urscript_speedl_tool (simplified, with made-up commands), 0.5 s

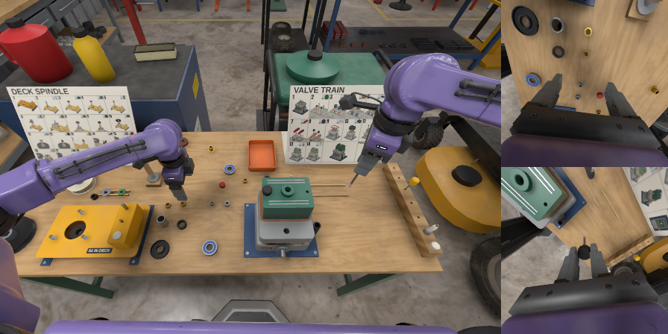R 260 402 306, 1 100 0, 49 -1 87, 24. L -206 584 365, 0 100 0, -1 0 100, 80. Base. Camera 715, 0 80 60, 100 0 0

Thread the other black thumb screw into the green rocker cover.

right: speedl(in_tool([0.142, -0.084, -0.026, 0.00, 0.00, -0.85]), a=5)
right: rq_move(255)
left: speedl(in_tool([0.000, 0.000, 0.000, 0.00, 0.00, 0.00]), a=5)
left: rq_move(37)
set_base([0.000, 0.000, 0.000])
